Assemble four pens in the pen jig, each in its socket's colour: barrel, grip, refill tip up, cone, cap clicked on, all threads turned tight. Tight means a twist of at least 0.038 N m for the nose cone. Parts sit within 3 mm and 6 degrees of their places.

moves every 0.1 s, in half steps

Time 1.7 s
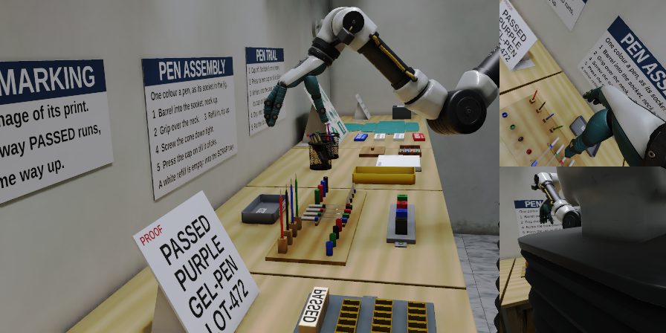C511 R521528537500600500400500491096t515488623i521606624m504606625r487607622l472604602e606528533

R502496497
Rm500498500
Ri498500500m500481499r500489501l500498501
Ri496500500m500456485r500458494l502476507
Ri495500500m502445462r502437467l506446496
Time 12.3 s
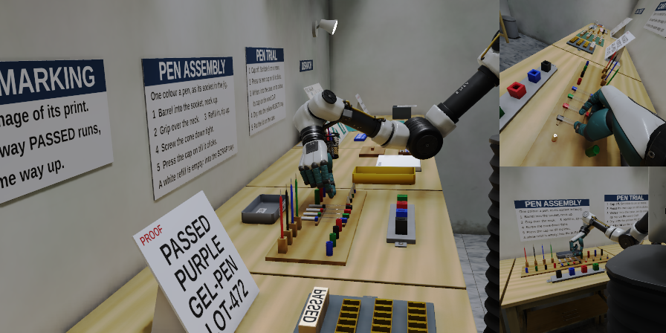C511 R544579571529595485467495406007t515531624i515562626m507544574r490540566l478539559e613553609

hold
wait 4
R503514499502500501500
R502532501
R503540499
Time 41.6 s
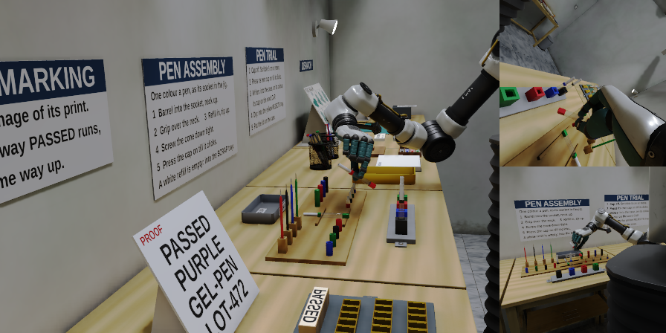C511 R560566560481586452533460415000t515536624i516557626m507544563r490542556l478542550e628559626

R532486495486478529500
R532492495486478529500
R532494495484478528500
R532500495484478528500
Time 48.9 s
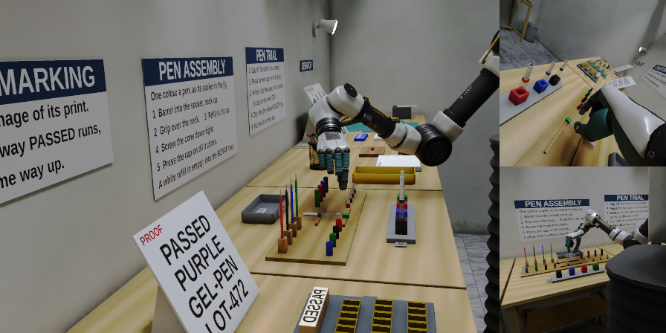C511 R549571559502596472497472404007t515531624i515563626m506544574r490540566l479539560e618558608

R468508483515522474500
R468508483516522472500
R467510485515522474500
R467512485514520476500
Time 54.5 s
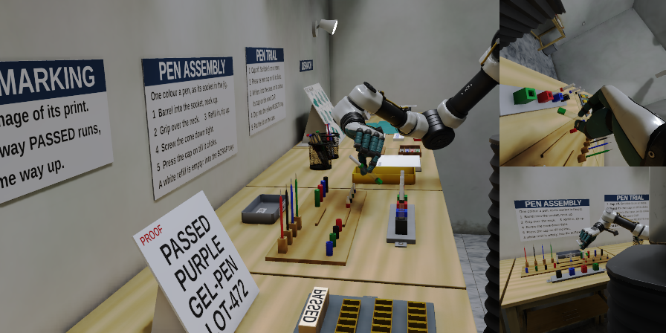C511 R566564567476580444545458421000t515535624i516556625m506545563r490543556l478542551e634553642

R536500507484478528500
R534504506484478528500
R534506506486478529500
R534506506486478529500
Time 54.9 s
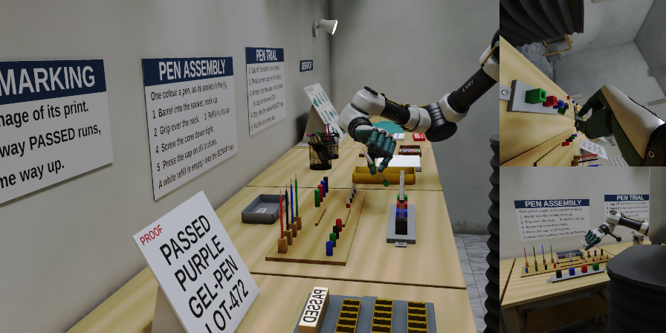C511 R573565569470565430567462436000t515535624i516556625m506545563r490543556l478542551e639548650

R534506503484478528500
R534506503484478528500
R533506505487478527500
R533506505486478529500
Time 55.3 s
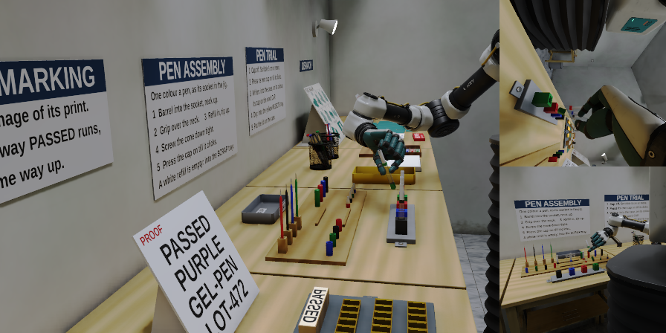C511 R580566570471551419582470451000t515535624i516556625m506545563r490543556l478542551e642546654

R533506505486478529500
R533506505486478529500
R532506502485480526500
R529506503486480524500
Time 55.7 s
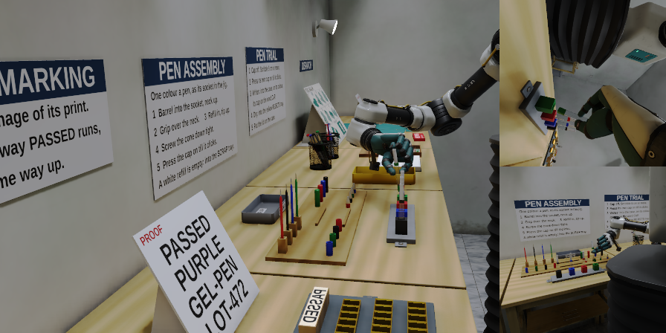C511 R586567571474538411592482465000t515535624i516556625m506545563r490543556l478542551e644545656

R523504501489484519500
R514502500495490511500
hold
hold
hold
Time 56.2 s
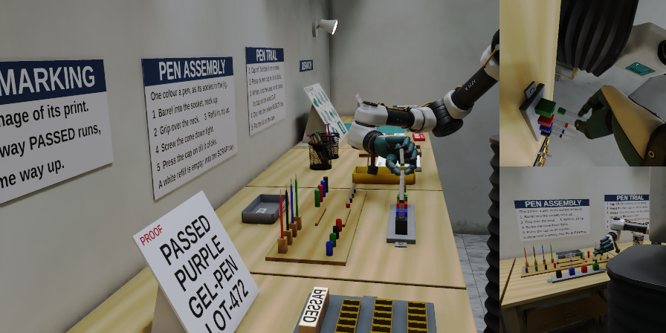C511 R589568571478531407596488473000t515535624i516556625m506545563r490543556l478542551e645546655

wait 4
R501498498499500502500
R501498498501500503500
R501504498503500507500
R502512497502500511500
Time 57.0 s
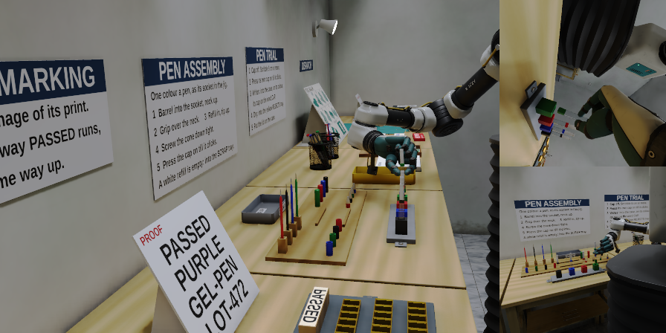C511 R589568571477531408596491473000t515535624i516556625m506545563r490543556l478542551e645546655

R502522497502500508500
R502530497
R501538498
R501540498
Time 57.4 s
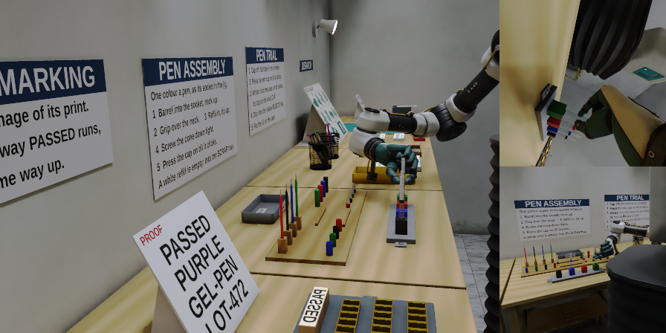C511 R589575571476530408596494473000t515535624i516556625m506545563r490543556l478542551e647549653

R501526498
R501508498
hold
hold
Rt501504499i501496499
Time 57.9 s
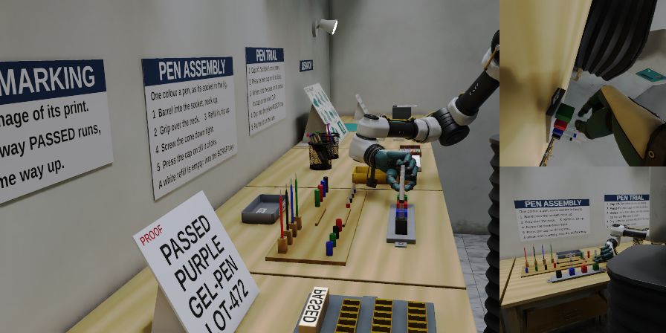C511 R589578571476530408596494473000t515535624i516556625m506545563r490543556l478542551e648552651

Rt500501500i500500501
Rt500498500i500502500
Rt500496500i499504499
Rt500491500i499509499m500500502r500499502l500499501
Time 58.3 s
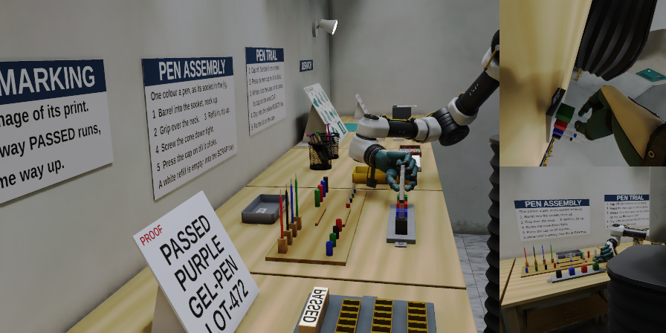C511 R589578571476531408596494473005t514532624i516559625m506545563r490543556l478542551e648552651

Rm500498506r501496503l500500503
Rt501496500m500499504r500499505l500499503
Rm500499507r500499504l501498506
Rm500500505r500500507
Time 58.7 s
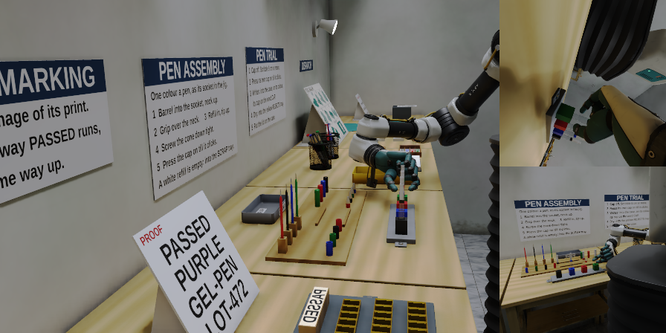C511 R589578571476531408596494473014t515527625i515567625m507544570r490541561l478540556e648552651

Rm500500505r500499505l500500503
Rr500500504l500500502
Rm500500502
Rr500500501
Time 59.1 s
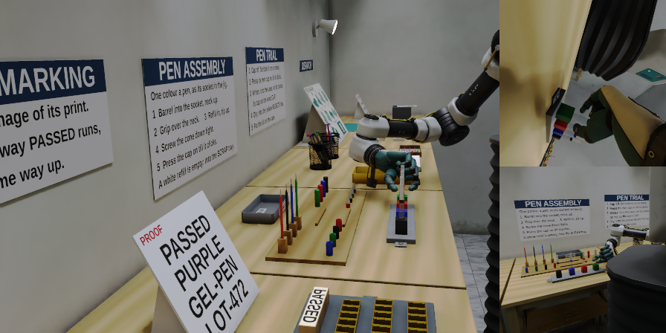C511 R589578571476531408596494473013t515527625i515567625m507544573r490540566l478539559e648552651

hold
hold
hold
R498498499
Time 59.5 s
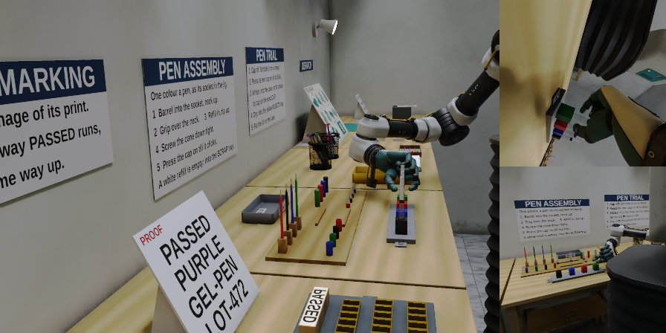C511 R589578571476531408596494473013t515527625i515567625m507543574r490540566l478539559e648552651

hold
Rl501500501
hold
hold
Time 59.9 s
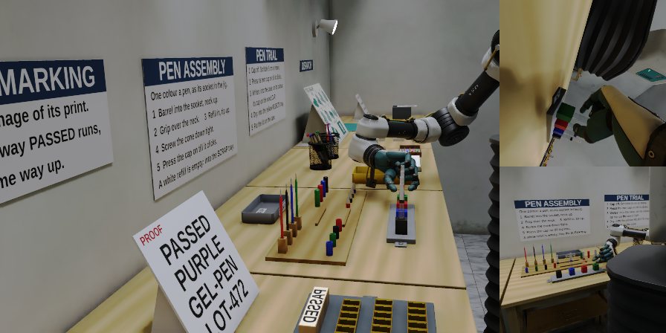C511 R589578571476531408596494473013t515527625i515567625m507543574r490540566l479539560e648552650

R501494498
R501484498e502486501
R501470498501500503500e503474499
R501458498e504462498
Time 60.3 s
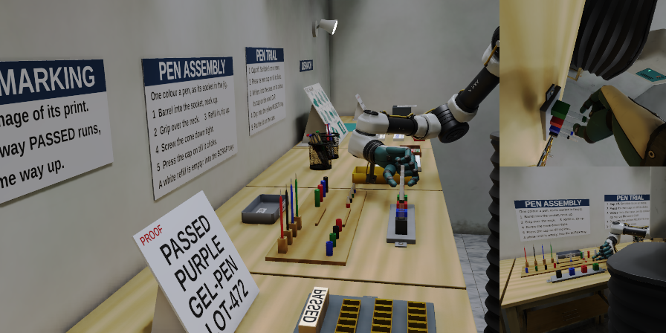C511 R589575571476530408596495473013t515527625i515567625m507543574r490540566l479539560e648549650

R502450497e503456499
R502446497e502454501
R501450498e503456499
R501456498e502458497
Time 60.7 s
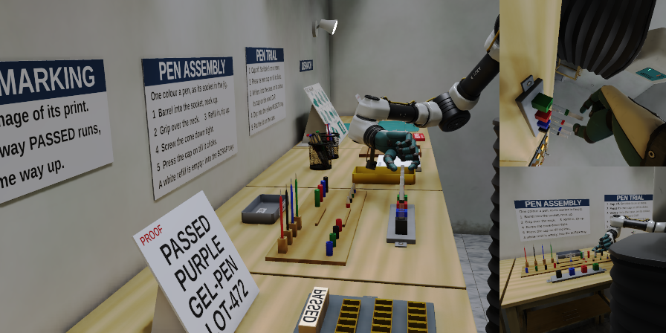C511 R589564571476530408596496473013t515527625i515567625m507543574r490540566l479539560e648541650

R501458498e503460495
R501456498e502458497
R501456498e502458497
R501458498e502458497
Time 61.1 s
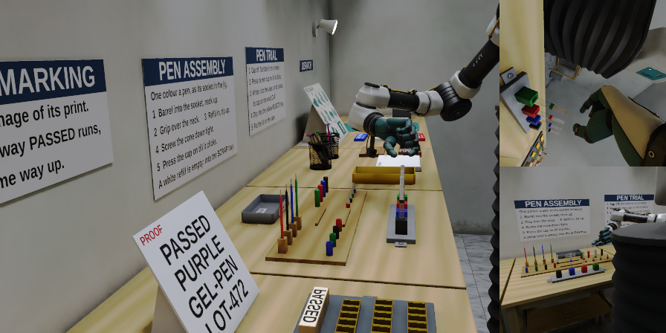C511 R589556571476530408596496473013t515527625i515567625m507543574r490540566l479539560e649532649

R501458498e502458497
R501456498e501456498
R501456498e501456498
R501456498e501456498
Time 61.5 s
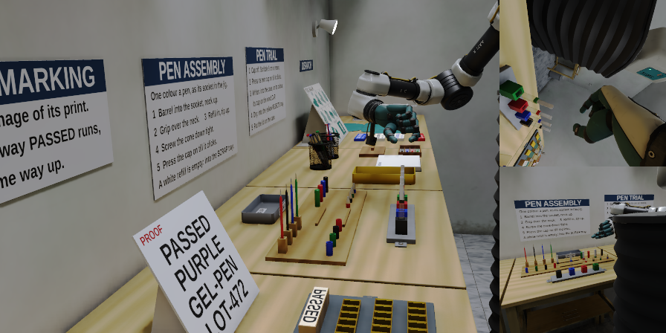C511 R589546571476530408596496473013t515527625i515567625m507543574r490540566l479539560e649524649

R501462498e502460497
R499472497e503468492
hold
hold
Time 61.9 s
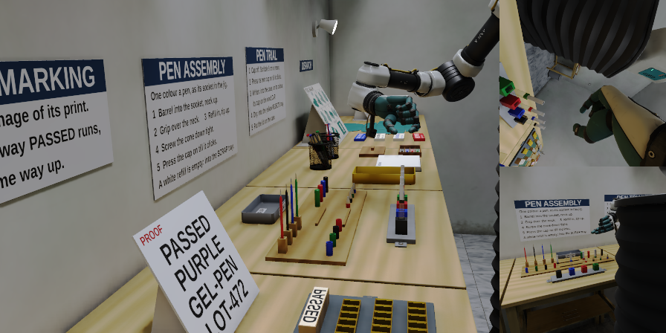C511 R589542571476530408596496473013t515527625i515567625m507543574r490540566l479539560e649517647

hold
R501496498
hold
hold
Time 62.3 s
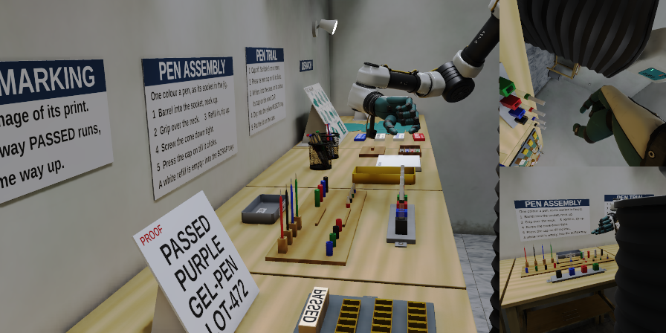C511 R589542571476530408596495473013t515527625i515567625m507543574r490540566l479539560e649518647

B500501499
B501506496
B503513492
B505520488
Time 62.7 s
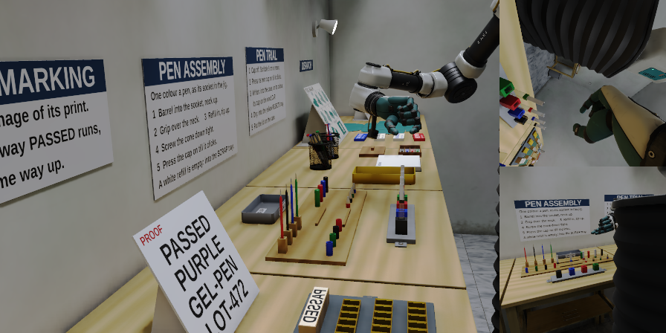C511 R589542569474530408596495472013t515527625i515567625m507543574r490540566l479539560e651518645

R501496491501500498500 B507527484
R500496493 B509534479
B511540475
B512545472
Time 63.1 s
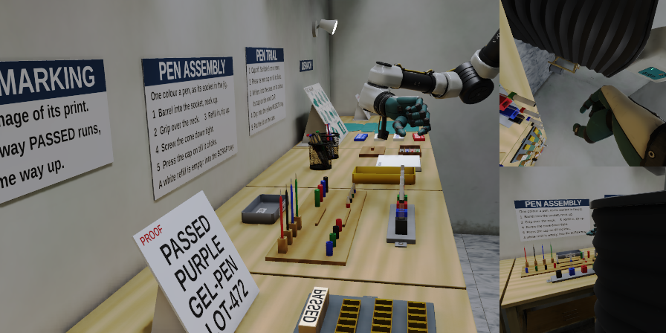C511 R591542561469531410594495466013t515527625i515567625m507543574r490540566l479539560e657518632

B513550469
B515554466
B516558463
B517561462
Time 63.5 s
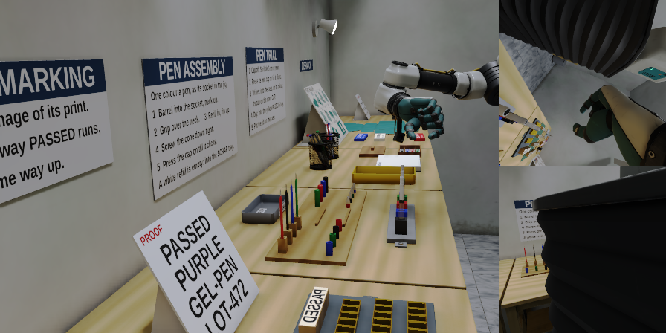C511 R593542544459531414589495455013t515527625i515567625m507543574r490540566l479539560e665518611

B518565460
B519566458
B519567458
B519568458
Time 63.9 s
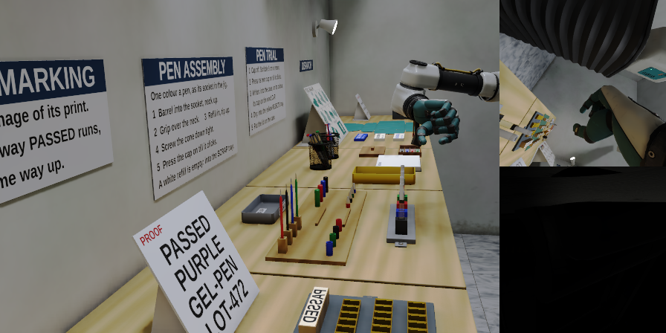C511 R592542526448531420583495444013t515527625i515567625m507543574r490540566l479539560e673518583

B519568457
B519568457
B519566459
B518563461
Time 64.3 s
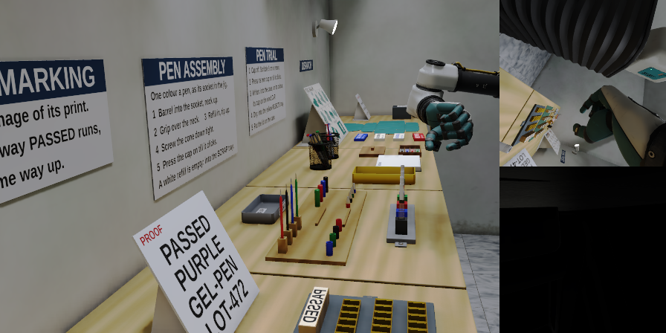C511 R589542507438531428575495434013t515527625i515567625m507543574r490540566l479539560e677518554

B516559463
B515556465
B514551468
B513547470
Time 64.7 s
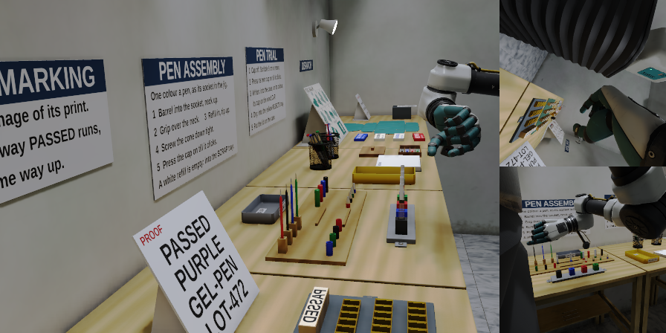C511 R585542494431531434568495426013t515527625i515567625m507543574r490540566l479539560e677518529

B511542474
B509536477
B508529482
B506523486
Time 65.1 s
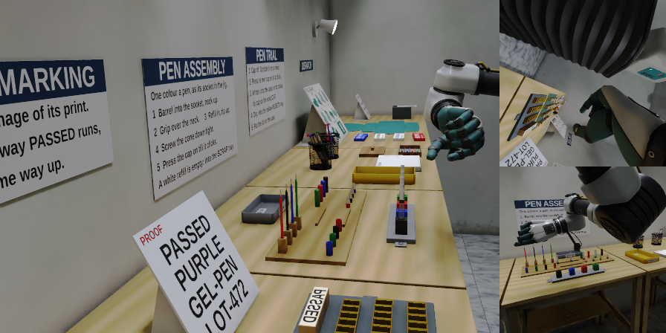C511 R582542485427531439563495422013t515527625i515567625m507543574r490540566l479539560e676518513

B504516490
B502509494
hold
hold
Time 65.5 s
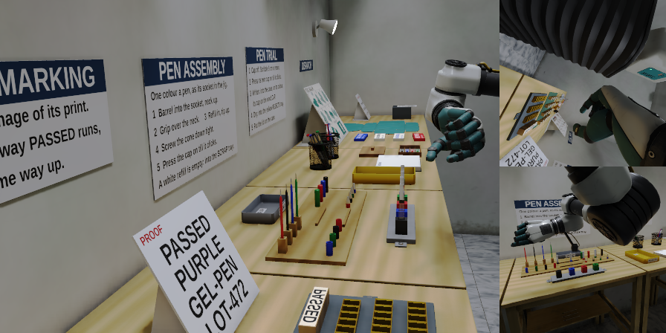C511 R581542483426531440561495421013t515527625i515567625m507543574r490540566l479539560e675518509

hold
hold
hold
hold
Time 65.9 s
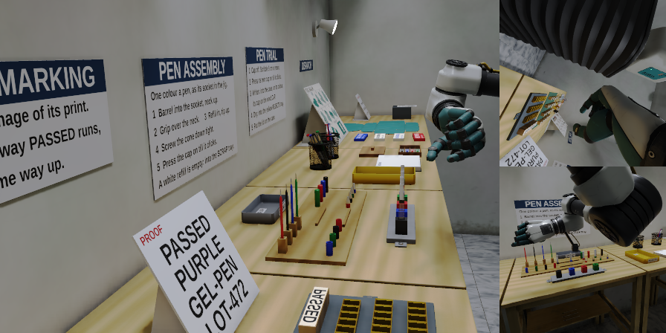C511 R581542483426531440561495421013t515527625i515567625m507543574r490540566l479539560e675518509

hold
hold
hold
Ri500501501
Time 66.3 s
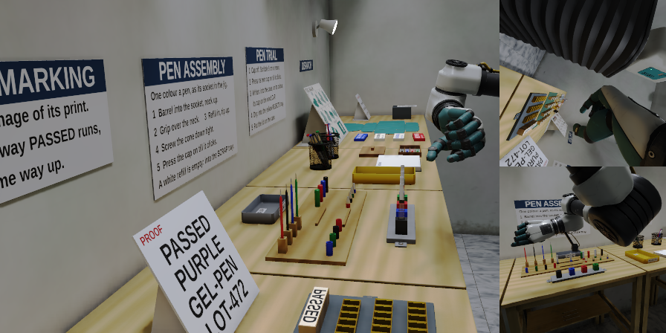C511 R581542483426531440561495421013t515527625i515567625m507543574r490540566l479539560e675518509

Rt500493501i500509502m499500508
Rt499480502i502520502m498508528
Rt500468500i505531499m497531546
Rt500469497i505527497m497559541
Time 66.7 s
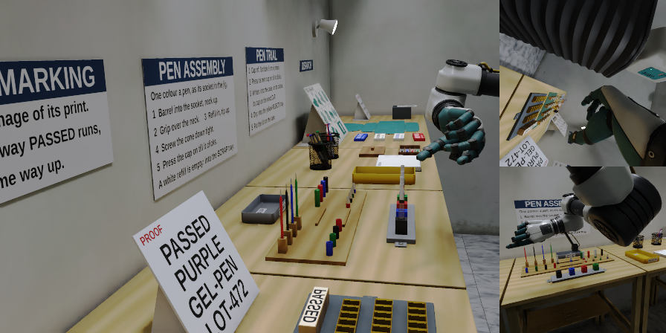C511 R581542483426531440561495421059t515503626i518593627m504560613r490540566l479539560e675518509

Rt501479496i506519496m501554522
Ri505509498m503530504
Rt500496499m503512499
hold
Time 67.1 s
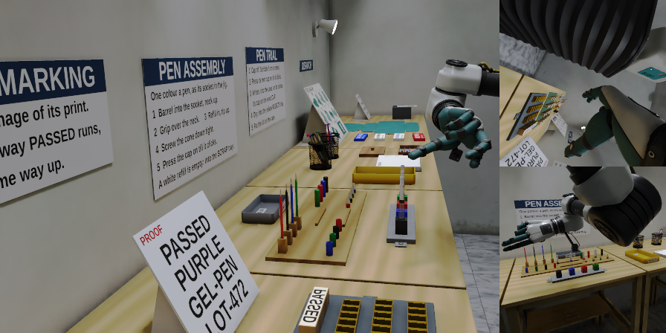C511 R581542483426531440561495421096t515488623i524607624m506604625r490540566l479539560e675518509

R497498498501502498500t500513501i500489501m500492500
R491502503500506493500t500518501i500488501m500487500
R486506510497514486500t500516501i500487500m500488500
R479512517496520481500t500513500i500488500m500488500
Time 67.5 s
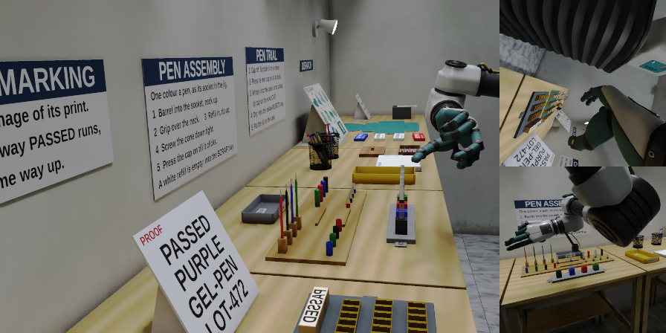C511 R579543485424535445556490417073t515505624i524592625m506592625r490540566l479539560e675518509

R472516520495526475500t500513500i500487500m500488500
R468516522494528472500t500512500i500487500m500488500
R470516523494528472500t500511500i500488500m500488500
R471514522494528472500t500509500i500488500m500488500
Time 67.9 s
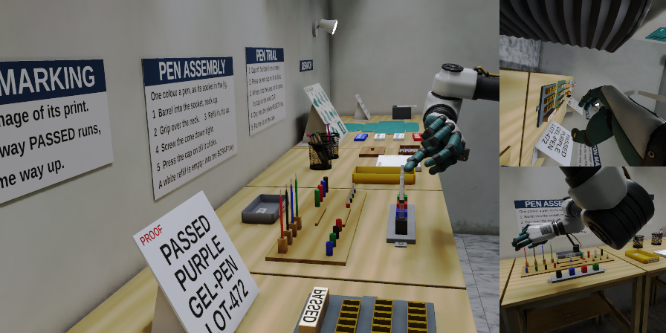C511 R573548490423548458536478409042t515519624i524576625m506577625r490540566l479539560e673519507

R471514522496528473500t500509500i500488500m500488500
R468514522497528472500t500502500i500499500m500496500
R468516522496528471500t500503499i500498499m500498499r500500499l500500499
R468516522494528472500t500503500i500497500m500496500r500500499l500499500
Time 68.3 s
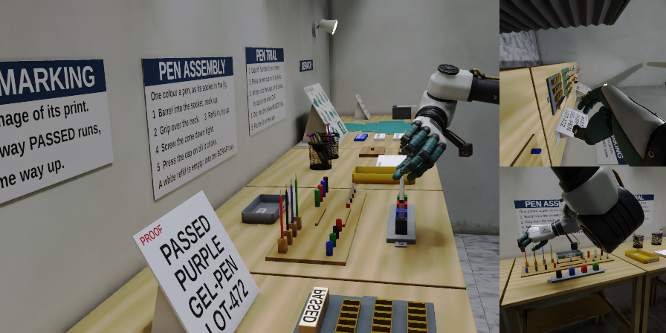C511 R566552496428563471512470405030t515525624i524570625m506569625r490540566l479539559e670521505

R468516522496528473500t500503500i500496500r499500500
R468514522496528473500t500503501i500497501r500500501
R468516522494530472500t500502500i500499500r500501500
R467516524494528472500t500507498i499497499m500497499r500501498l500501498
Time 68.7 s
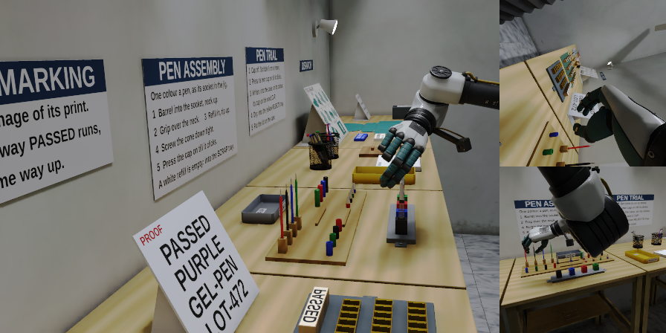C511 R560557501437575482486467407022t515528624i524566625m506565625r490540566l479539560e664524502

R467518524497528472500t500501500i500499500m501500500r500500499l500501500
R467518524497528472500m500501500r500499501
R467518524496528473500
R467518524494528472500r500500501
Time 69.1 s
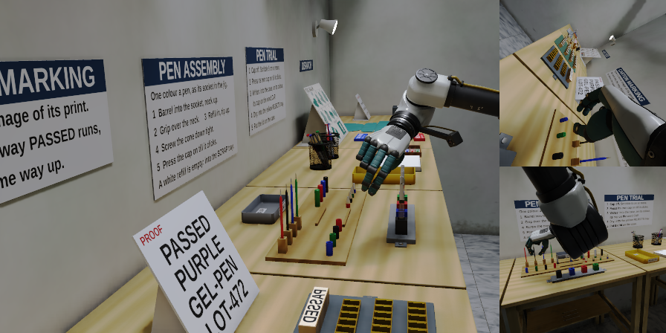C511 R554561507450586491462469413021t515529624i524565626m506565625r490540566l478539560e656526498

R466520523494528472500t500499500
R466520523497528472500
R467520524497528472500
R467518524496528473500
